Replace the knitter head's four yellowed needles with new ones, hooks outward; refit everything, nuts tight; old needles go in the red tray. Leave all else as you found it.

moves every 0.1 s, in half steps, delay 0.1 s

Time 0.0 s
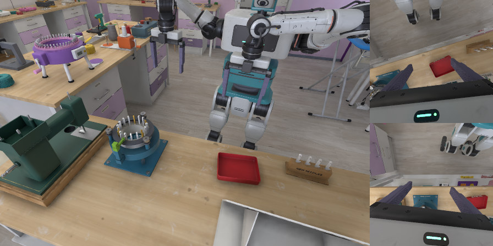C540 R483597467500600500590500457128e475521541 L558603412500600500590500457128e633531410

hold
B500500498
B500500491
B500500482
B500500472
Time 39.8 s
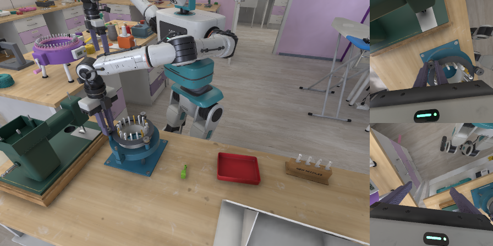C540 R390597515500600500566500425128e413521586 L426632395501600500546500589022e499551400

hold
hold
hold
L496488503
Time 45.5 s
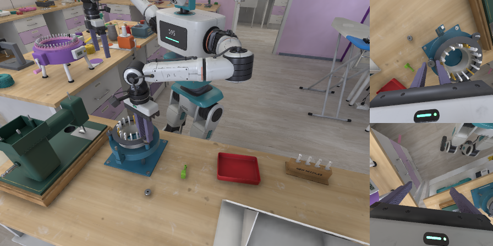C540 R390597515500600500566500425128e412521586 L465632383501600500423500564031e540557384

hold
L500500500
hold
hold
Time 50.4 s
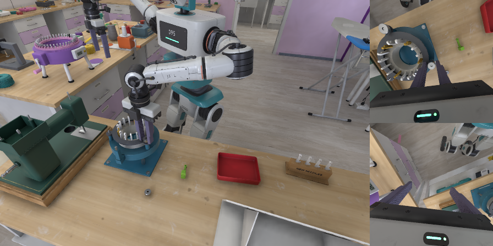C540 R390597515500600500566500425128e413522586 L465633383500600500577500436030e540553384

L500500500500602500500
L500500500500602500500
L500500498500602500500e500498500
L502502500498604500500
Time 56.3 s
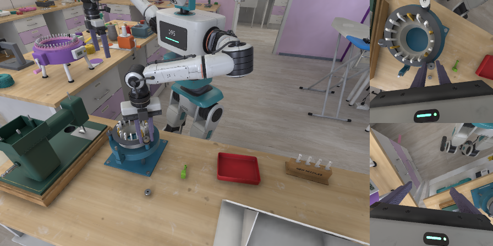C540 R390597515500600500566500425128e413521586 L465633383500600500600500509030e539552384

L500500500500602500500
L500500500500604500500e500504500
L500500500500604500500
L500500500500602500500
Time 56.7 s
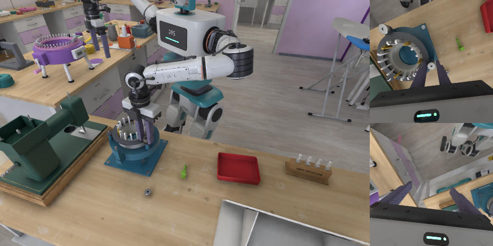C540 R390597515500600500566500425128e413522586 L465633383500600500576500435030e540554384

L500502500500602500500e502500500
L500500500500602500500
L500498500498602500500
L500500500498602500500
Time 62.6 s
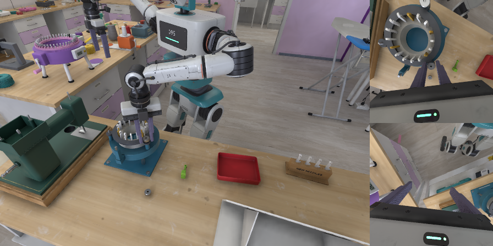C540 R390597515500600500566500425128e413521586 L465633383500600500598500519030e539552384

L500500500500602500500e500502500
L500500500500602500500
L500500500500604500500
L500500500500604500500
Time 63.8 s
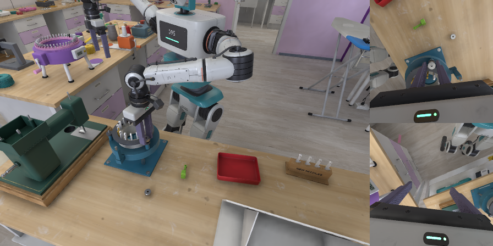C540 R390597515500600500566500425128e413521586 L465633383500600501436500423030e540556384

L500500500498602500500
L500500502500602500500
L500500500500602500500
L500500498500602500500e500500500
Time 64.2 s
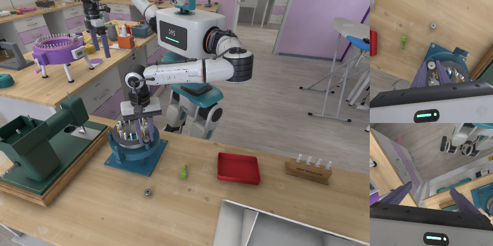C540 R390597515500600500566500425128e413521586 L465633383500600500400500491030e540557384

L500500500500596500500
L500500500500560500500
L500500500500520500500
hold
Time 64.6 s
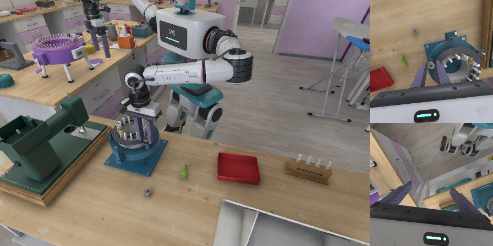C540 R390597515500600500566500425128e412521586 L465633383500600500407500537030e540557384

L500500500500500500470
hold
hold
hold
hold
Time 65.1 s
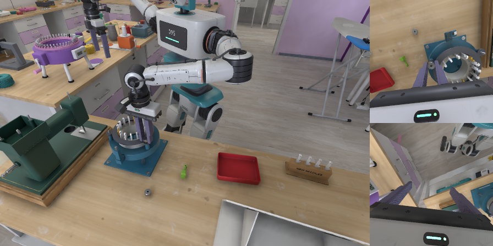C540 R390597515500600500566500425128e412521586 L465633383500600500407500537022e540557384

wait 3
L500500500500456500500
L500500500500414500500e498496500
L500500500500400500500
L500500500500400500500
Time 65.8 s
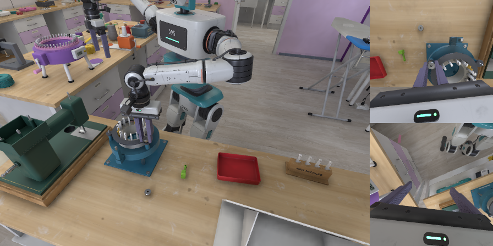C540 R390597515500600500566500425128e412521586 L465633383500600500400500496022e540557384

L500500500500400500500e502492502
L500500500500400500500
L500500500500400500500
L502500500500400500500
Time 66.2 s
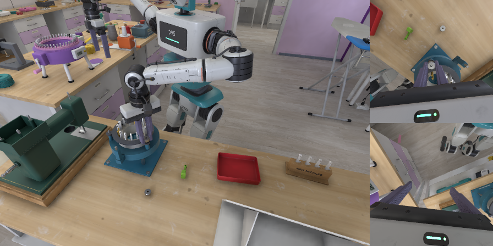C540 R390597515500600500566500425128e413522586 L465633383500600500431500428022e540556384

L502500500500400500500e498492500
L502500500500400500500
L502500502500400500500
L502500502500400500500e496496501
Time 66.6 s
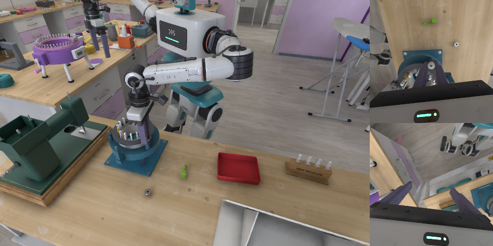C540 R390597515500600500566500425128e412521586 L465633383500600500501500400022e540555384

L502500502500400500500
L502500502500400500500e500490502
L502502502502400500500
L502502502502400500500
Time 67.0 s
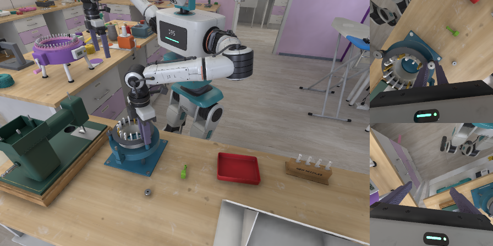C540 R390597515500600500566500425128e413522586 L465633383500600500570500428022e540553384

L501502504500400500500
L501502504500400500500e496494501
L501502504502400500500
L501502504502400500500e500490502
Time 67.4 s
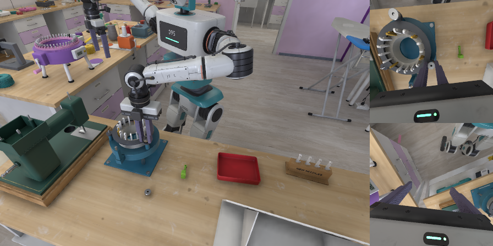C540 R390597515500600500566500425128e413521586 L465633382500600499599500488022e539553384

L501502504500400500500
L501502504500400500500
L498502502502400502500
L498500502500406502500e500490502
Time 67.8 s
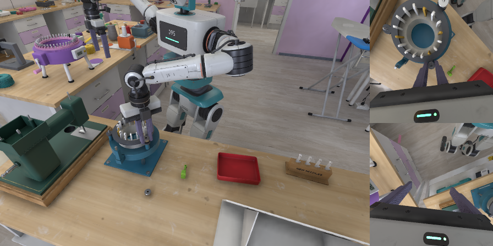C540 R390597515500600500566500425128e413521586 L465633383500600499574500567022e539552385

L498496502500442500500
L498492502
L498492502
L498496502500500502500
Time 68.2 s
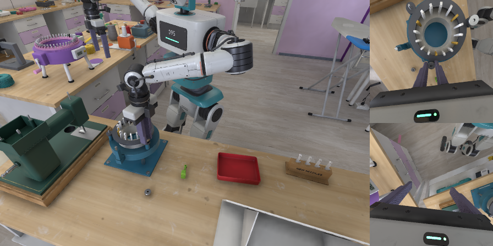C540 R390597515500600500566500425128e413521586 L465632383501600500546500589022e539550385

hold
hold
L500488502
L500474502
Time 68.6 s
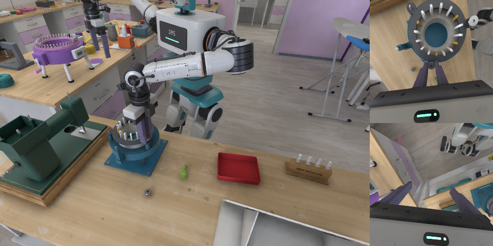C540 R390597515500600500566500425128e413521586 L465632383500600500545500589022e539550385

L500454500500502500500
L503444495500510500500
L524464479500540498500
L543496461500572498500
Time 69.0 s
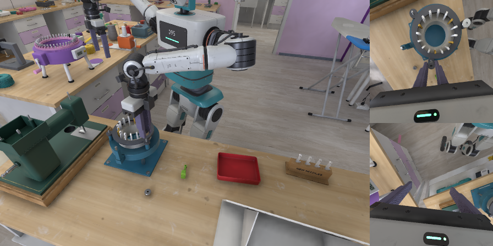C540 R390597515500600500566500425128e413521586 L466622382500600500552500585022e542547385

L553536452500586500500e546522495
L553568452500588500500e544530495
L550588457500582500500e534540495
L547596460500578500500e528542496
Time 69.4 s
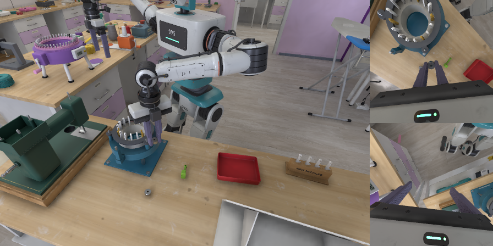C540 R390597515500600500566500425128e412521586 L478632372500600500593500537022e552554384

L547598460498576500500e522538498
L543598461498572500500
L531594473500552500500
L515586485500528500500
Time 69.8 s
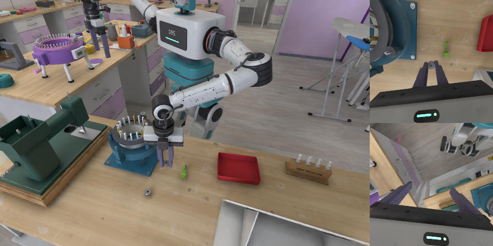C540 R390597515500600500566500425128e413521586 L486651364500600500599500488022e555561384

L505568495498512500500
L500548500
L500532500
L500522500500500500513
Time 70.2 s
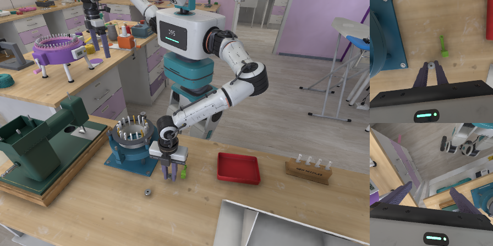C540 R390597515500600500566500425128e413521586 L488667362500600500597500475022e553567383

L500510500500500500500
hold
hold
hold
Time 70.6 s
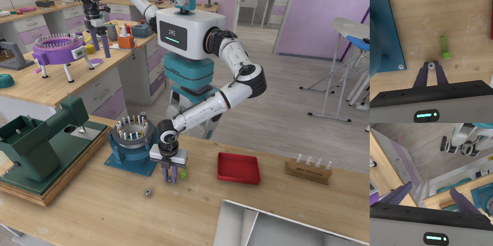C540 R390597515500600500566500425128e413521586 L488669362500600500597500475036e552568383

L500500500
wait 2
L500490500
L500474500
Re500500502 L500450500e511476502
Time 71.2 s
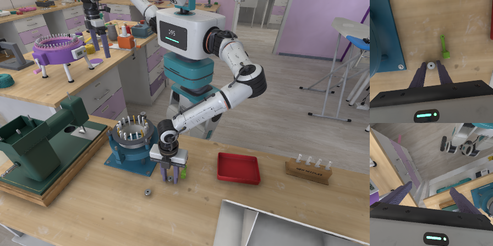C540 R390597515500600500566500425128e413521586 L488668362500600500597500475035e553567383

L500430500e517468503
L500406500e521466504
L498390502500504500500e524466505
L493392514500524500500e515466505
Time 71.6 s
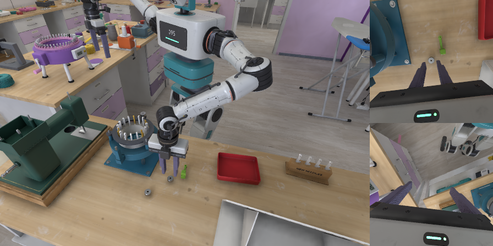C540 R390597515500600500566500425128e412521586 L488650362499600500597500475035e558560384

L487406525502550498496e503470504
L481430537502574498500e492476502
L476454544500592498500e488484500
L473468548500600500500e484488499
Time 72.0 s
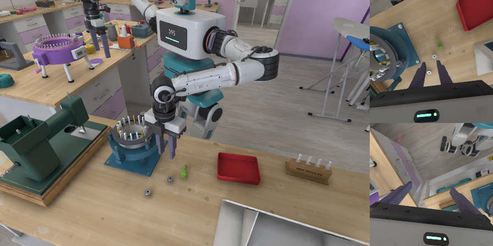C540 R390597515500600500566500425128e412521586 L486633367500600500582500443035e558555385

L473470548502600500500e484486499
L475472548502598500500
L473472548500598500500
L473476548500598500500
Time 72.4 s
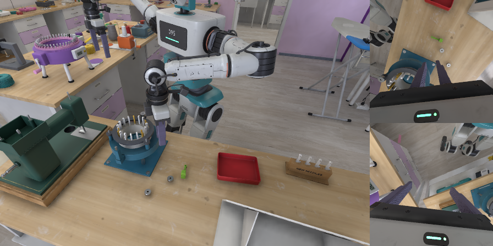C540 R390597515500600500566500425128e412521586 L479625379500600500511500401031e554552385

L475478548500600500500e478488501
L475480548500600500500e474486501
L473482548500598500500e469490500
L473486548502598500500e469492500
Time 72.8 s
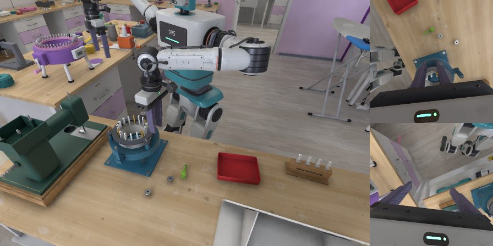C540 R390597515500600500566500425128e413521586 L474620390500600500439499421031e548550385

L475492548502600500500
L475494546500600500500
L473496546500598500500
L473500548500598500500e466496503
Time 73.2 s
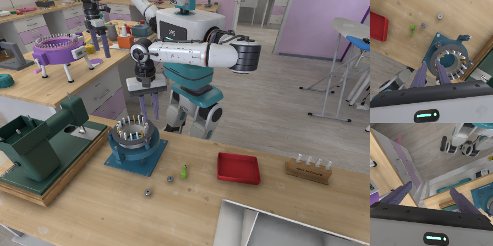C540 R390597515500600500566500425128e413521586 L468618401500600500401500485031e540550385

L475500548500600502500e464494505
L475500548500600502500
L475500546500598500500
L473500546500598500500
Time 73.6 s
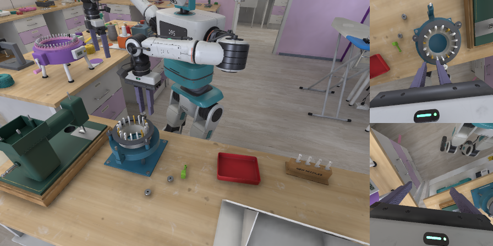C540 R390597515500600500566500425128e413521586 L462618411500600500418500558031e531550386

L473504546502598500500e461502508
L477520546502592500500e463506508
L479536539500580500500e466518505
L488550523500548502500e478524502
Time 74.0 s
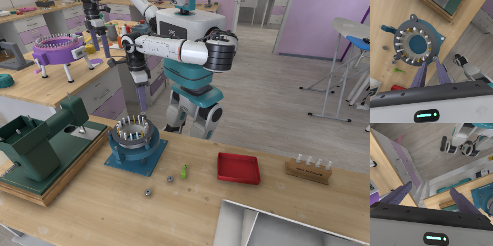C540 R390597515500600500566500425128e413521586 L457621421501600500476500597031e522552388

L497556507
L500546500
L500530500500500500469
L500514500
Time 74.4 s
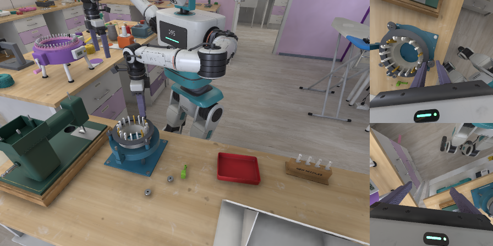C540 R390597515500600500566500425128e413521586 L456631423500600500490500599031e521556387

L500504500
hold
hold
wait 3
L500500502500454500500
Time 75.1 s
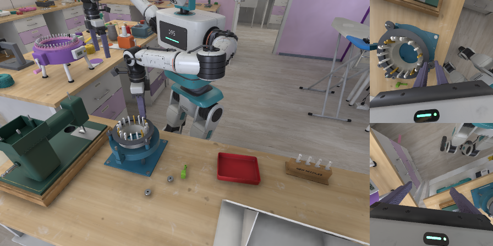C540 R390597515500600500566500425128e413521586 L456633423500600500490500600022e521557387

L500500502500408500500
L500500502500394500500e502492500
L500500502500394500500
L500500500500394502500
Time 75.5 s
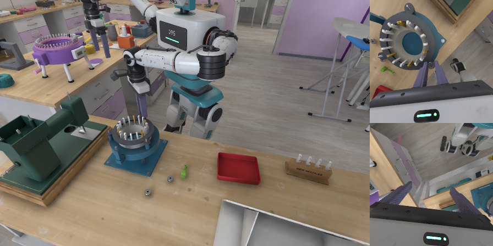C540 R390597515500600500566500425128e412521586 L456633423500600500432500574022e521556388

L500500500500394502500e500492502
L500500500500392500500
L500500502500392500500
L500500500500394500500e502494500
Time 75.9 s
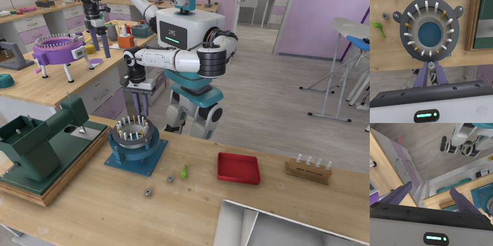C540 R390597515500600500566500425128e413522586 L456633423500600500400500501022e521555388

L500500500500394500500
L500500500500394500500
L500500500500394500500e500488502
L500500502500394500500
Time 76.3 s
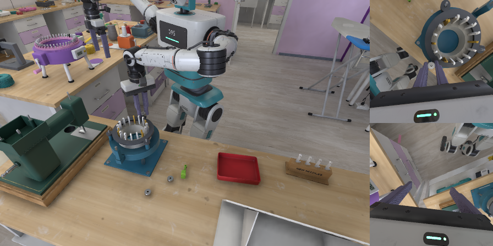C540 R390597515500600500566500425128e412521586 L456633423500600500424500435022e521554388

L500500502500392500500
L500500502500392500500
L500502502500394500500e498490502
L500502502500394500500
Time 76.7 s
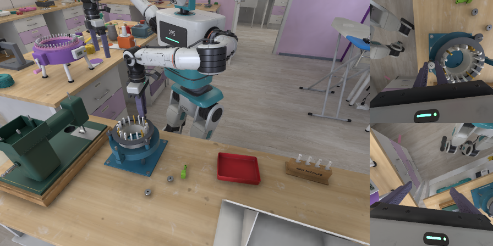C540 R390597515500600500566500425128e413521586 L456632423500600500505500400022e521552388

L500502502500394500500
L500502502500394500500e498490502
L500502502500394500500
L500502502500394500500
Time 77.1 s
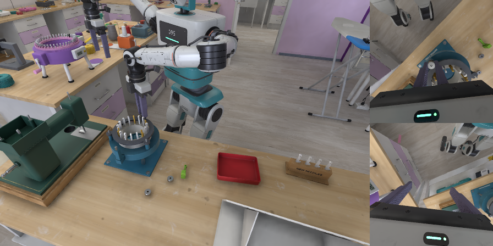C540 R390597515500600500566500425128e412521586 L456632423500600500576500435022e521550389

L500502502500394500500e500490502
L500502502500394500500
L500502502500394500500
L500502502500394500500e497488505
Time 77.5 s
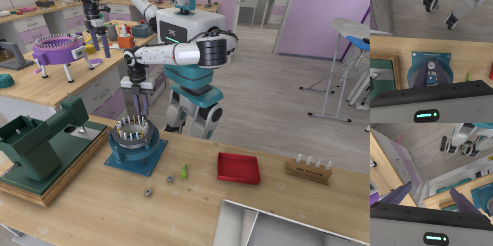C540 R390597515500600500566500425128e413521586 L456632423500600500599500511022e521548389

L500502502500400500510
L500502502500438500508
hold
L500502502500498500500
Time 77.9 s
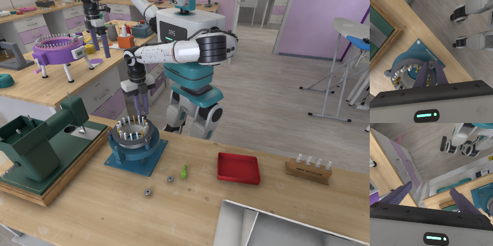C540 R390597515500600500566500425128e413522586 L456632423500600500577500564023e520546390

hold
hold
L500500498500508500500
L500500498500544500500
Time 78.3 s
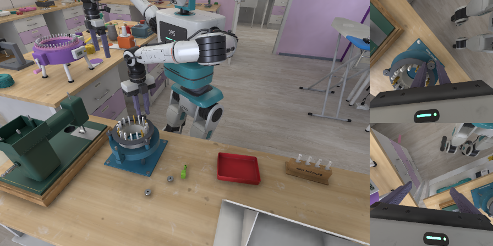C540 R390597515500600500566500425128e413522586 L456633423500600500578500563030e520546390

L500500500500582500500e502504498
L500500500500598500500
L500500500500602500500
L500500500500602500500e502508498
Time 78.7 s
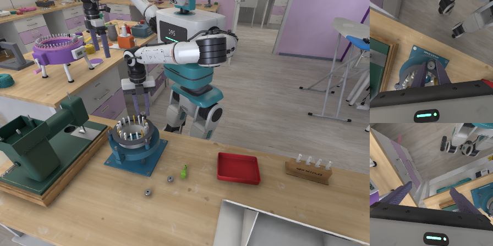C540 R390597515500600500566500425128e413521586 L456633423500600500600500507030e521549389

L500500500500602500500
L500500500500604500500
L500500500500604500500e502508498
L500500500500602500500
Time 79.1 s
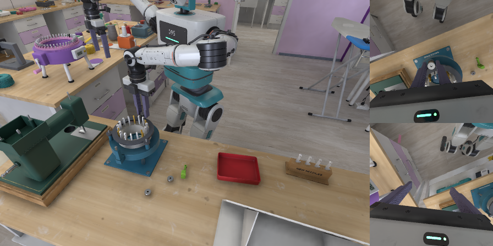C540 R390597515500600500566500425128e413521586 L456633423500600500575500434030e521550388

L500500500500602500500
L500500498500602500500e498504500
L500500498498602500500
L500500500498602500500
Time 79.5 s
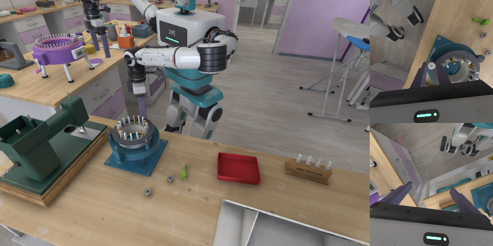C540 R390597515500600500566500425128e413521586 L456633423500600500507500400030e521552388

L500500502500602500500
L500500500500602500500e498504500
L500500500500602500500
L500500500500602500500
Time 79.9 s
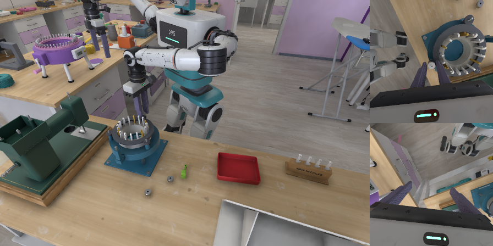C540 R390597515500600500566500425128e413521586 L456633423500600500434500425030e521554388

L500500500500602500500e498502500
L500500500500602500500
L500500500500602500500
L500500500500602500500
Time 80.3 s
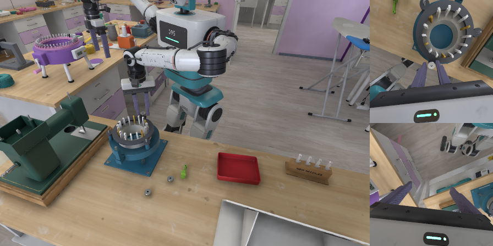C540 R390597515500600500566500425128e413521586 L456633423500600500400500493030e521555388

L500500500500604500500e500500500
L500500500500604500500
L500500500500594502500
L500502500500558502500
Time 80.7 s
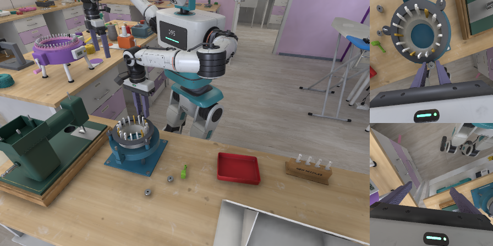C540 R390597515500600500566500425128e413521586 L456632423500600500424500565030e521556387

L500500500500520500500
hold
L498500500500500500470
L500500500
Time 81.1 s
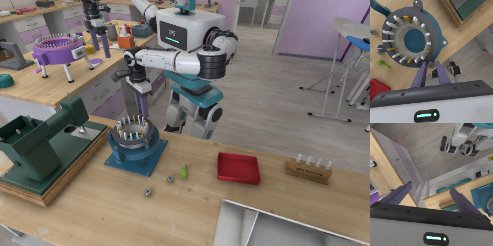C540 R390597515500600500566500425128e413521586 L456633423500600500437500577030e521557387

hold
hold
hold
hold
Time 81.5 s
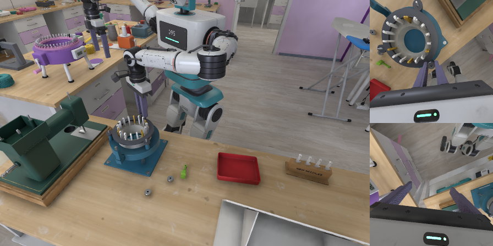C540 R390597515500600500566500425128e413521586 L456633423500600500437500577022e521557387

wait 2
L500500500500456500500
L500500500500412500500e496490503
L500500500500398500500
L500500500500398500500
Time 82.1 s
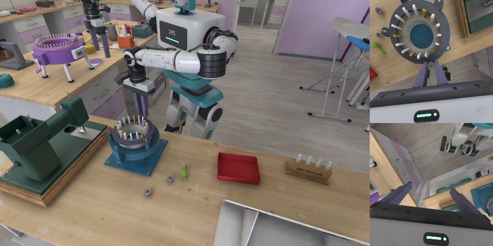C540 R390597515500600500566500425128e412521586 L456633423500600500406500535022e521555388

L500500500500398500500e498492502
L500500500500398500500
L500500500500398500500
L502500500500398500500
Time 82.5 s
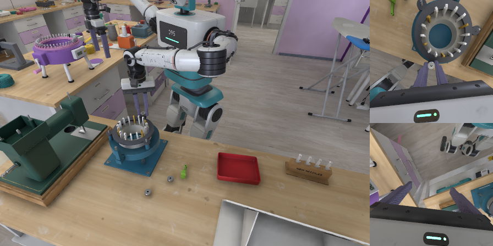C540 R390597515500600500566500425128e413522586 L456633423500600500409500459022e521554388

L502500500500396500500e498490502
L502500500500396500500
L502500500500398500500
L502500500500398500500e498490502
